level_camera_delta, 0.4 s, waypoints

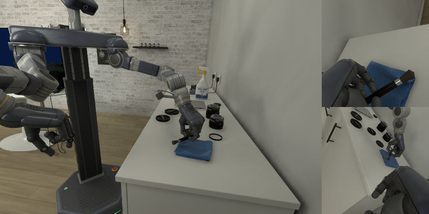R -248 227 342, 14 98 11, 76 -18 63, 13, tips 15 27 124, 15 67 126, 7 44 74, -10 40 66, -22 39 60. L 119 310 542, 1 100 -1, -57 1 82, 1, tips 18 -34 106, 19 -57 108, 6 -44 65, -10 -42 57, -22 -42 52. Camera 346, 1 31 95, 100 -3 0

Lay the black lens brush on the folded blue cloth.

R500500500500500500499t500500500i500500500m500500500r500500500l501500499 L525502498499528500499t501497498i501504498m500500500r500500500l500500500
